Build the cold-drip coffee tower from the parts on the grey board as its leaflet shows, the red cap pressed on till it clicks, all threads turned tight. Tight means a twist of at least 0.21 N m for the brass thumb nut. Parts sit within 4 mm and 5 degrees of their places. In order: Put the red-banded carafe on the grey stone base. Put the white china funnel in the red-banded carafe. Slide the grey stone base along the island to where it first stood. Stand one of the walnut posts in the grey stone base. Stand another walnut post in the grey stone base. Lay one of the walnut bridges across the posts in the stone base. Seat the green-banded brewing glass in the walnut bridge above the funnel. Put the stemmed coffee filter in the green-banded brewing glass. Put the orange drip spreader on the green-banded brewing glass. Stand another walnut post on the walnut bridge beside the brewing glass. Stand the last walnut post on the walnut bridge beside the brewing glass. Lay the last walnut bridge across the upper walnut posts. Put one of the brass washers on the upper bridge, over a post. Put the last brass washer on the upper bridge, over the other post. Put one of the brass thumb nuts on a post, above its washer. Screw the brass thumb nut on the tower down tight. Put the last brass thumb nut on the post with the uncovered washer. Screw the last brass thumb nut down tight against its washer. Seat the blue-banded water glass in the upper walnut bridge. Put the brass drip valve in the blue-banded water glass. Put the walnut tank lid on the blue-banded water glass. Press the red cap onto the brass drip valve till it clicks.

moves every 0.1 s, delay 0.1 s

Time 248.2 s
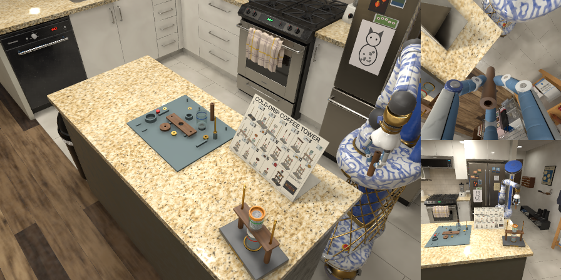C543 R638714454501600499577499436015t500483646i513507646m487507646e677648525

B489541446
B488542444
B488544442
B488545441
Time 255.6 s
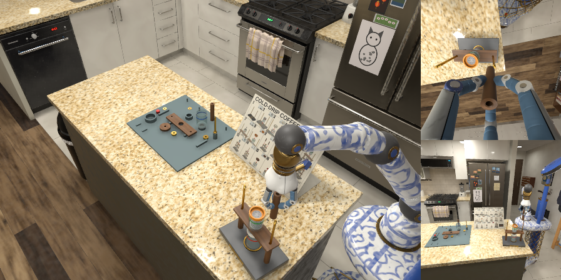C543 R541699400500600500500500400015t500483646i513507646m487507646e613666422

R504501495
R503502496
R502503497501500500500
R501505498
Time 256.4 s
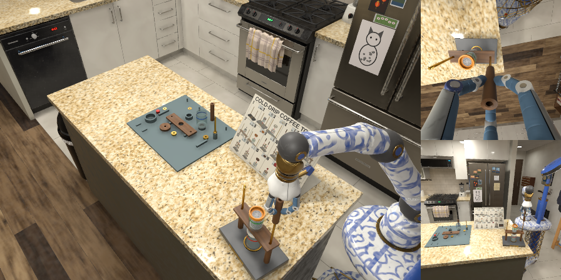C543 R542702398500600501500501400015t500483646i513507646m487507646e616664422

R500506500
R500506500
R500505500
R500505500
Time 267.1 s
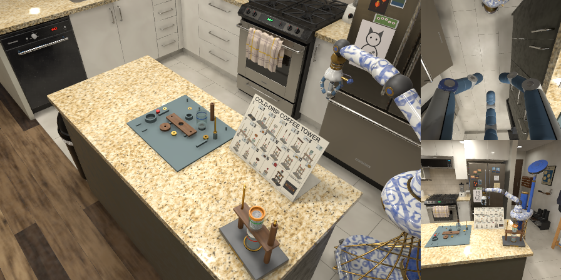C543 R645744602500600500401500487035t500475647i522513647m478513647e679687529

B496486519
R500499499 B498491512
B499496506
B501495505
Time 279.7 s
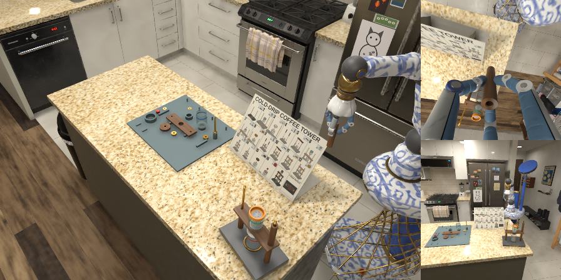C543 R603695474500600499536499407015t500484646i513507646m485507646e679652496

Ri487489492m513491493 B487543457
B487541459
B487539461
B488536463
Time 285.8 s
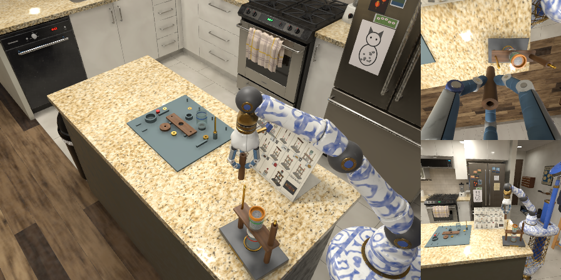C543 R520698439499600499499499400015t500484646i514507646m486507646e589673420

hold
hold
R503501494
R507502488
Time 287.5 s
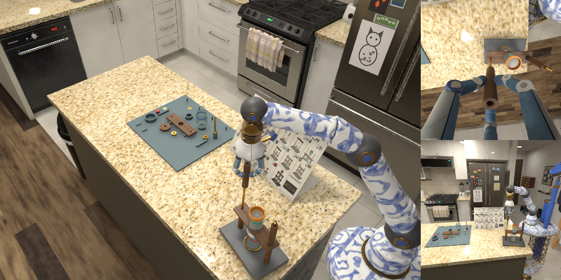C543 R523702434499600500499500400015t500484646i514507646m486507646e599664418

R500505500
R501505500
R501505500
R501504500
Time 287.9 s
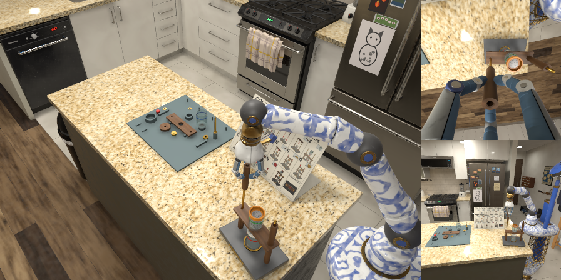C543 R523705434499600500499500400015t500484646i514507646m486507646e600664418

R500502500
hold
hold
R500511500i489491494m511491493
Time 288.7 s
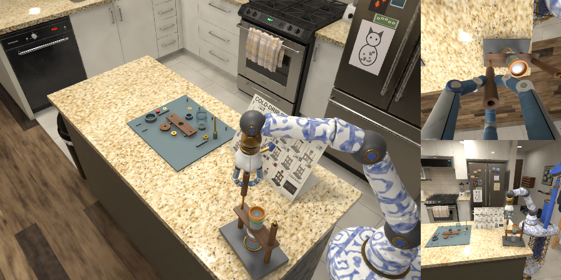C543 R523716434499600500499500400016t500484646i514507646m485507646e602663418

R501535500t500508496
R501532499t500507497i496499498
R501528499
R501522499i496500499
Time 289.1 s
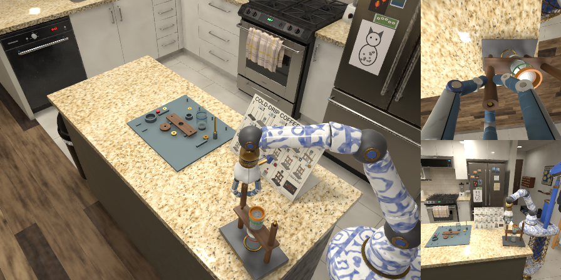C543 R523728434500600500499500400016t500485646i514505646m483507647e603662419

R501516499m508496497
R501508499t500507497i497500499
hold
R500501499m508497496
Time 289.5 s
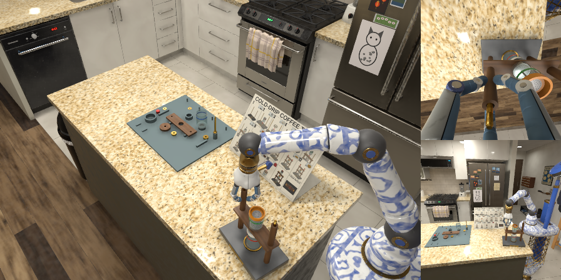C543 R523735434499600500499500400016t500485646i514506646m483507647e603663420

Rt500506497
R500500500
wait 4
Ri496500499
hold
hold
Rt499505498i496500499
Rt500502499i498500499m504498498
R500501499t500499500i501500500m500500501
Rm499501500
R500501499t500499500i502501500m499501500
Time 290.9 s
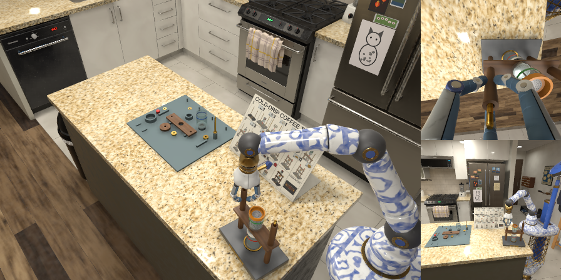C543 R523735434499600500499500400017t500484646i514506646m483508647e602663420

Rt500498500i502502500m498501499
Rt500497500i503502500m497502500
Rt500497499i503502500
Rt500499500i502501500m501500500
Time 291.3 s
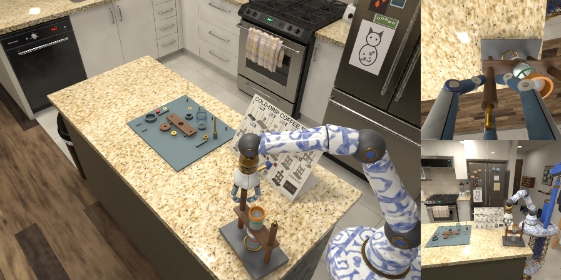C543 R523736434500600500499500400023t500481646i517508646m480510647e602663420

R501491500t500494500i505504500m497502500
R501480500m498503500
R500471501
R500468501
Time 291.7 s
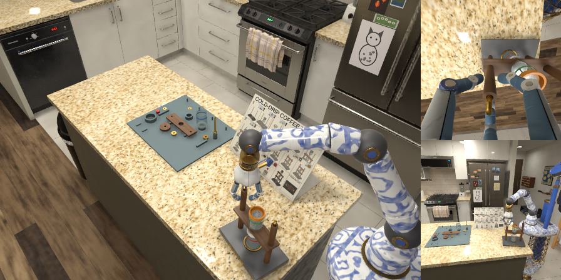C543 R523730434499600500499500400032t500476646i521511646m478512647e603662420

R501470502501500500500t500494501i506504501m495503500
R502474506501502500500t500489501i510506501m490506500
R506478517500505500500t500484500i514509500m486508500
R510480531499508500500t500482500i516509500m484509500
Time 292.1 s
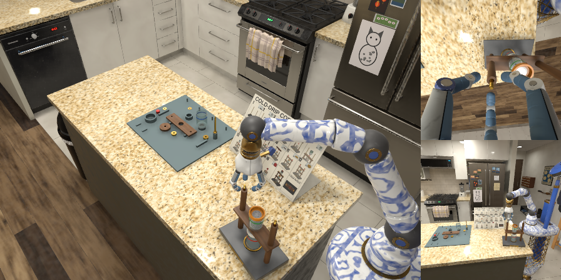C543 R523718436499600501497501400048t500468647i528516647m472516647e603662419

R519480543500513500500t500482500i517510500m484509500
R528480551500517500500t500486500i513508500m487508500
R536482553500519500500
R541486553500520499500
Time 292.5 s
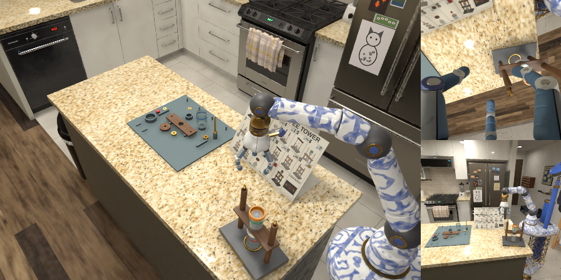C543 R533710454499600501478500403088t500447647i545526647m455526647e607661423

R545490551500521499500
R548493548500521499500
R551496546500520499500
R552498545500518499500
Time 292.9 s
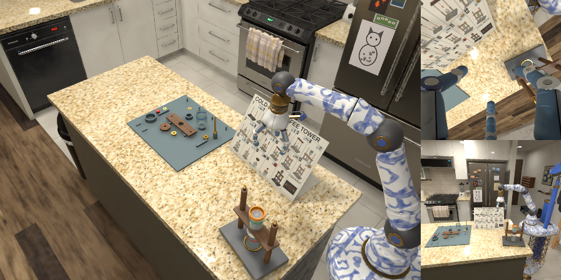C543 R552706474499600500450500414093t500446647i547528647m453528647e616659426

R549501541500515500500
R545503536500512500500
R535504527500508499500
R525504518
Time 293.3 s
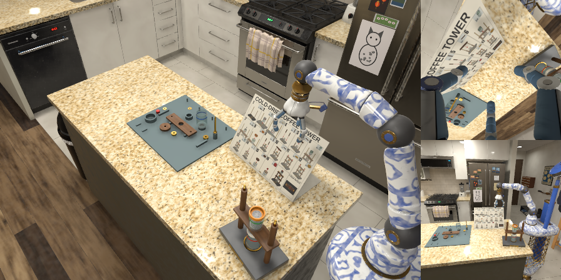C543 R572707490499600500433499426093t500446647i547528647m453528647e624657429

R513503509
R505500503
hold
R500500500
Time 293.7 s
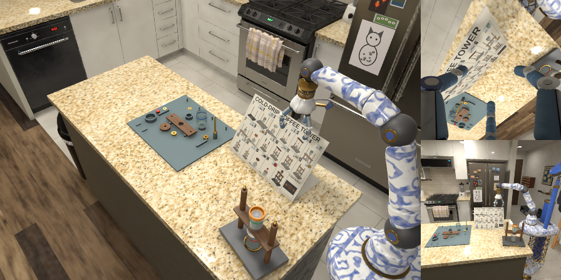C543 R577707494500600500432500427093t500446647i547528647m453528647e626657430

hold
B499498502
B498495506
B497491510
B496488515
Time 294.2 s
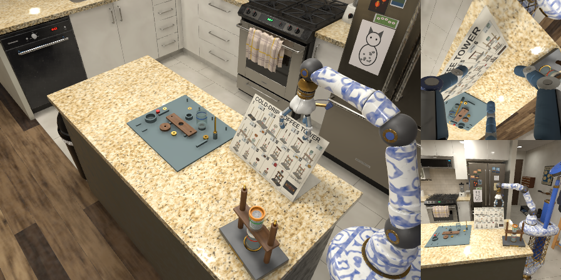C543 R577708494500600500432500426093t500446647i547528647m453528647e627657430

B495483520
B493479525
B492475530
B491472534
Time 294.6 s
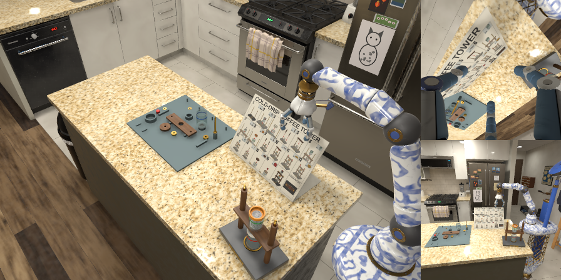C543 R578707492500600500436500423093t500446647i547528647m453528647e630657431

B490468538
B489465542
B488461546
B487459549
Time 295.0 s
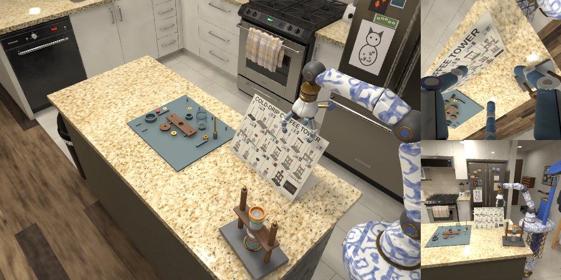C543 R579707489500600500445500416093t500446647i547528647m453528647e638657434

B486456552
B486453555
B486451558
B485450560
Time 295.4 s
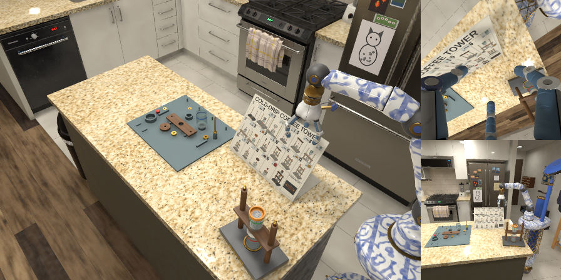C543 R581707485500600500459500409093t500446647i547528647m453528647e647657440

B484449561
B484448562
B484446563
B484446563
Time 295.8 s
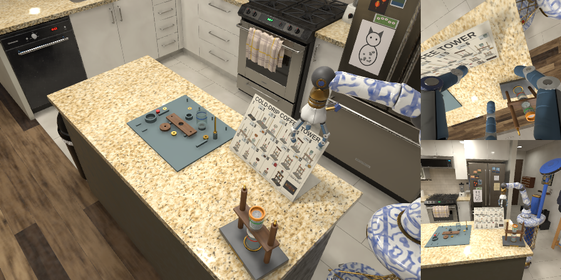C543 R584707481500600500476500403093t500446647i547528647m453528647e658657448

B484445564
B485446564
B485447563
B485448562
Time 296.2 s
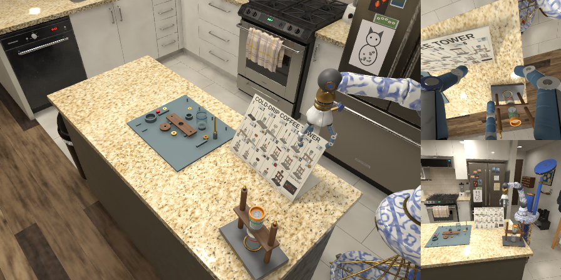C543 R589707477500600500494500400093t500446647i547528647m453528647e666657459

B484449561
B485450559
B486452557
B486454554
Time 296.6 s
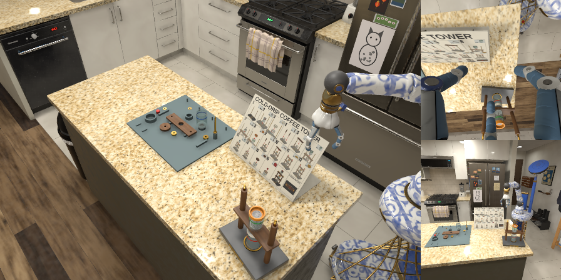C543 R593707474500600500512500401093t500446647i547528647m453528647e673657470

B486457551
B487459548
B489462545
B490465541
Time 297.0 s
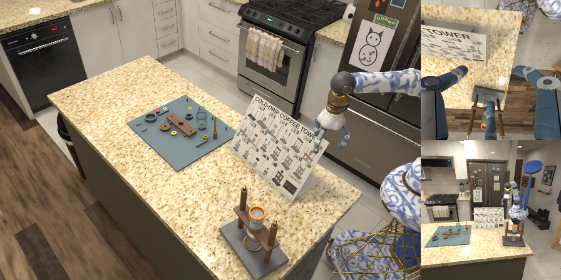C543 R597707473500600500527500404093t500446647i547528647m453528647e677657480

B490469537
B491473533
B492477528
B493480524
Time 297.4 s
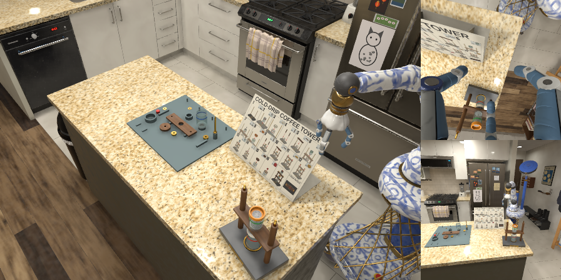C543 R600707472500600500537500407093t500446647i547528647m453528647e679657488

B494484519
B496488514
B498492509
B499496505
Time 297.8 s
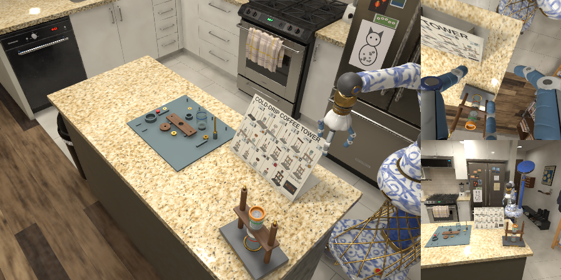C543 R602707472500600500542500409093t500446647i547528647m453528647e679657493

B500496502
B502492503
B504484505
B506477507
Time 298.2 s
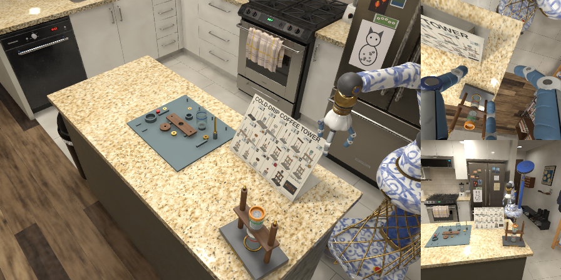C543 R602707472500600500544500410093t500446647i547528647m453528647e679657494

B508469509
B509462511
B511456513
B512451515
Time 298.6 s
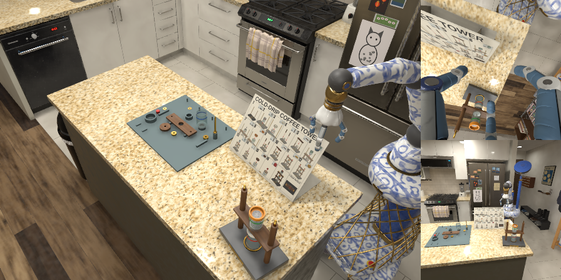C543 R595707479500600500546500411093t500446647i547528647m453528647e671657503

B514445517
B515440519
B517436520
B517433521
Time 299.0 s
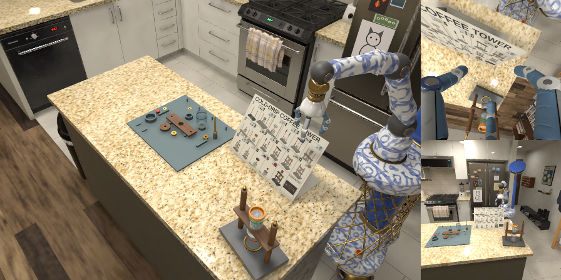C543 R583707492500600500550500413093t500446647i547528647m453528647e658657519

B518430521
B518428522
B519427523
B519428522
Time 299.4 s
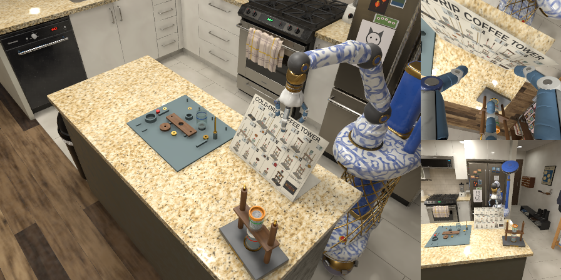C543 R569707505500600500555500416093t500446647i547528647m453528647e640657539

B519429522
B518430522
B517432521
B516435520
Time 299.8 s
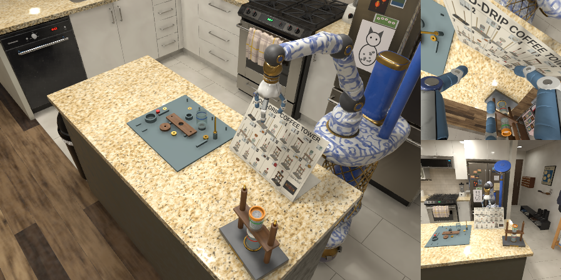C543 R548707521500600500561500421093t500446647i547528647m453528647e619657558

B515439519
B514444517
B513449515
B512455514
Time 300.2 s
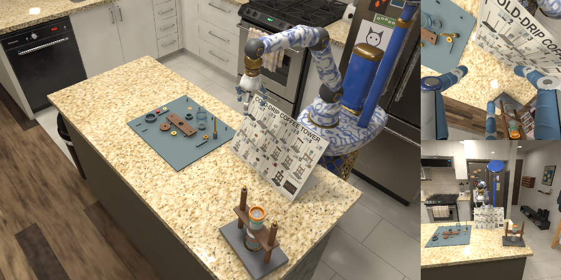C543 R532707532500600500565500424093t500446647i547528647m453528647e601657573

B510460513
B508467510
B506474508
B505482505
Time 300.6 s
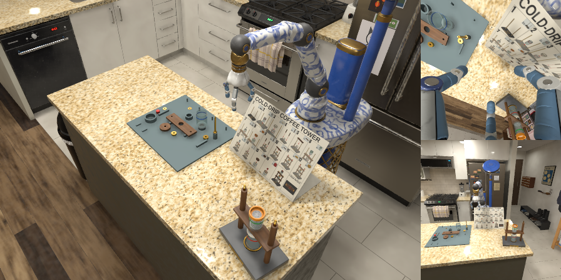C543 R521708539500600500568500426093t500446647i547528647m453528647e588657583

B503490503
hold
hold
hold
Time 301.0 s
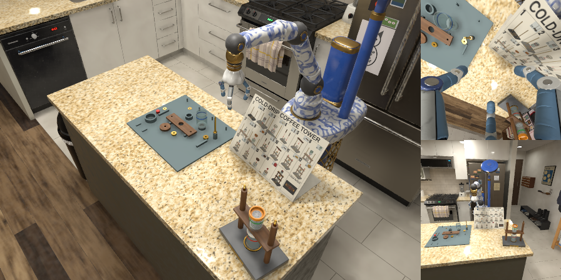C543 R517708541500600500569500427093t500446647i547528647m453528647e584657585

hold
R493507507500501500500
R486516515500503500500
R477526525500507500500
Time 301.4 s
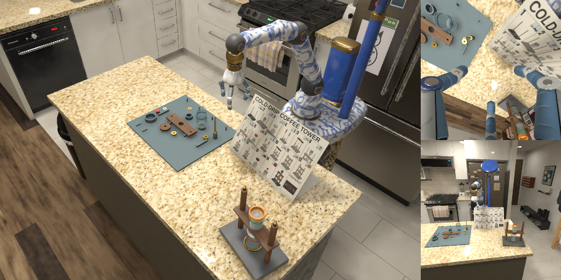C543 R517708542500600500568500427093t500446647i547528647m453528647e584657585

R470534532500511500500
R465539538500514500500
R463542540500516500500
R464540538500515500500
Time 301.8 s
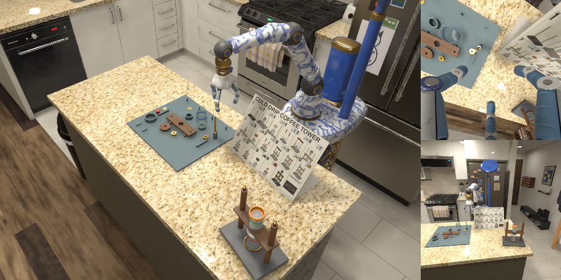C543 R505722555501600500557499418093t500446647i547528647m453528647e578660588

R468536534501513501500
R476527526501509501500
R484518518500505501500
R492508509
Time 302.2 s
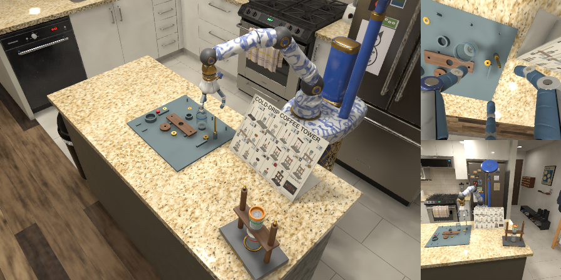C543 R492737569501600500541500409093t500446647i547528647m453528647e569665591

R498502503500501501500
R500500499
R500500499
B501499501
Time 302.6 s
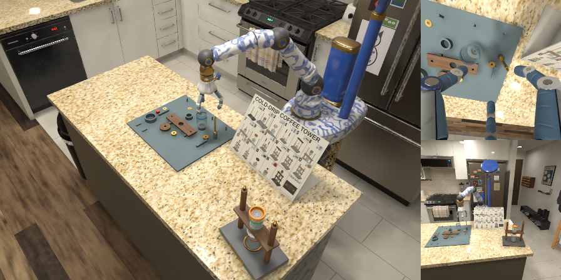C543 R490739571500600500539500408093t500446647i547528647m453528647e568666592

B505493506
B511484513
B515479516
B512483513
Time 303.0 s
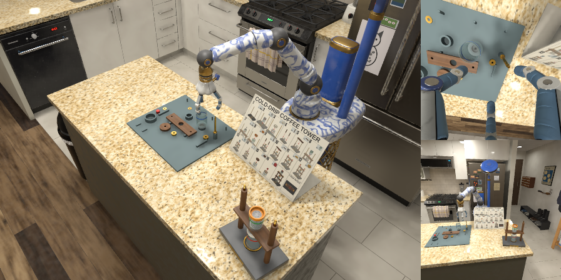C543 R488739569500600500541500409093t500446647i547528647m453528647e565666592

hold
hold
hold
hold
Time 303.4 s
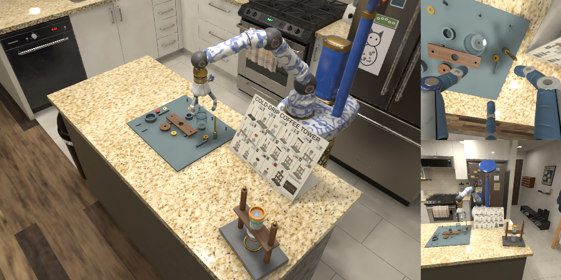C543 R483739568500600500543500410093t500446647i547528647m453528647e560666591

R490501506
R481502512500502500500
R468506522500504500500
R460509531500506500500
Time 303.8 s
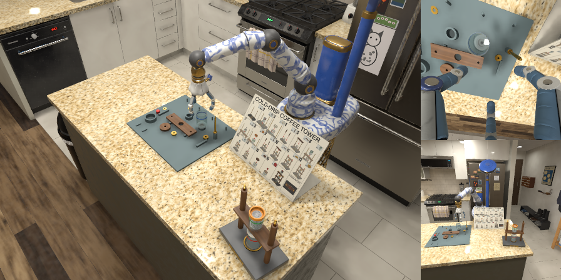C543 R479739570500600500542500409093t500446647i547528647m453528647e557669592

R457517539500509500500
R457526542500511500500
R461536540500511501500
R468543535500510501500
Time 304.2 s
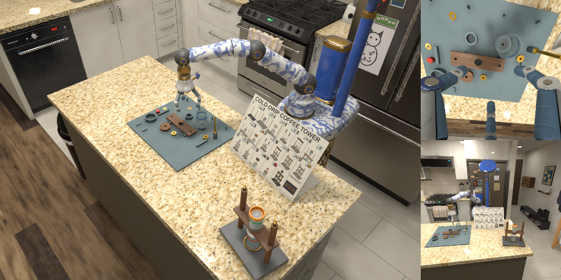C543 R465744583501600500533500406093t500446647i547528647m453528647e542685596

R480545525501509501500
R490543515501507501500
R498535506500504501500
R503525501500503501500
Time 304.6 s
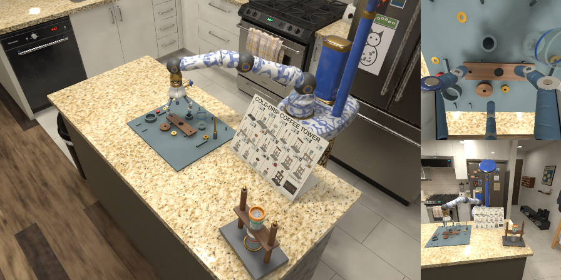C543 R453764596501600501519500402093t500446647i547528647m453528647e534700600

R503512499
R502503499
hold
hold
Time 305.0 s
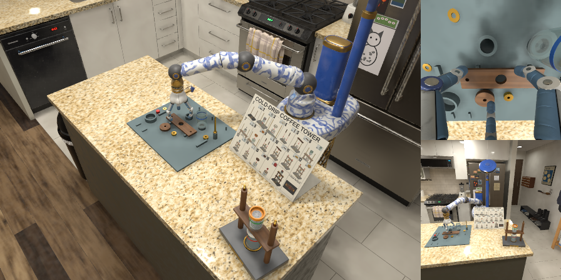C543 R454771596500600501516500401093t500446647i547528647m453528647e534698600

hold
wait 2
R500511500500499500500t500501500i499499500m501499500
R499521499t500505500i494496500m506496500
R499524499t500502500i499499500m501499500
